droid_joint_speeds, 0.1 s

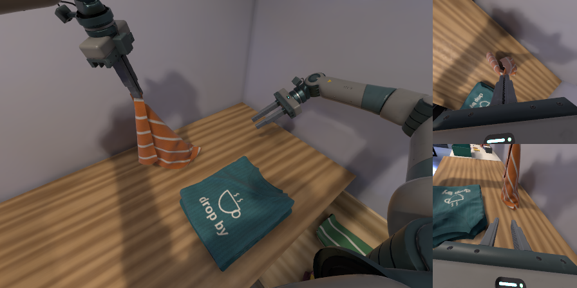R joints 83 66 -93 79 -34 68 -91, 629 -369 987, 10 82 -57, 100 -9 4, 35. L joints 116 23 -96 88 108 -85 127, 656 55 1182, 15 -11 -98, 87 -45 19, 2. Torso joints 708. Base. Head -18 45. Camera 134 -27 1436, 67 -22 -71, -31 -95 0

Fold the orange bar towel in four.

[-0.01, 0.00, 0.00, -0.01, 0.00, 0.00, -0.01, 0.73, 0.09, 0.31, -0.01, 0.18, 0.03, 0.02, 0.15, 1.00, 0.002, 0.000, 0.000, 0.00, 0.00, 0.00]
